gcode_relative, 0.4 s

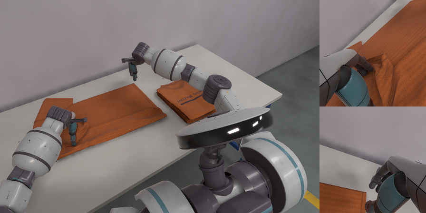R 1064 -139 889, 0 1 -100, 98 -21 0, 32, tips 21 32 153, 30 84 155, 6 84 155. L 815 307 823, 0 0 -100, -98 21 0, 110, tips 21 7 153, 30 -124 154, 6 -123 154. Base. Camera -147 378 1792, 65 -38 -66, -48 -88 4

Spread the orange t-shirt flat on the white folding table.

T1 G91 G1 X0.0 Y0.0 Z0.0 A0.0 B0.0 C0.0 S31.6
T2 G91 G1 X2.6 Y-1.0 Z0.5 A0.0 B0.0 C0.0 S116.7
T2 M100 (thumb) 1.0 -2.4 0.9
T2 M100 (index) 0.0 0.3 0.7
T2 M100 (middle) 0.1 0.0 0.1
